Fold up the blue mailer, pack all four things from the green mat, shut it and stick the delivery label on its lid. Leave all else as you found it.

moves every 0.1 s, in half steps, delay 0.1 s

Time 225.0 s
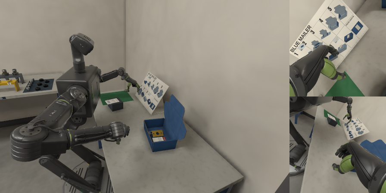C527 R472654412500598517502483598031t515524624i521570625m504570625r488570622l472572609e417592337 L477661593505600503401506487076t515499624i524408626m506408626r490460566l478461559e380644585

L462502586499462503500
L462502586499462503500
L461500584498464501500
L459500585498464501500
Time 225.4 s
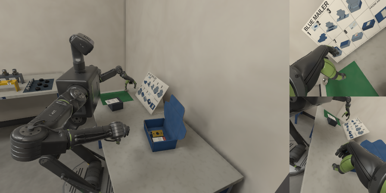C527 R472654412500598517502483598031t515524624i521570625m504570625r488570622l472572609e417592337 L468662611503600502408504460076t515499624i524408626m506408626r490460566l478461559e378645583

L460500587499464503500
L462504590499472503500
L464506594501484502500
L469514596
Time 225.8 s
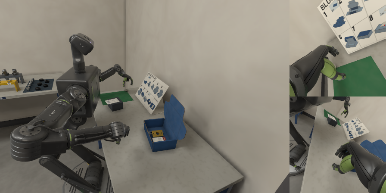C527 R472654412500598517502483598031t515524624i521570625m504570625r488570622l472572609e417592337 L460662630502600500420502440076t515499624i524408626m506408626r490460566l478461559e378644584

L476524597
L485532597
L492536596
L496530573503498501500
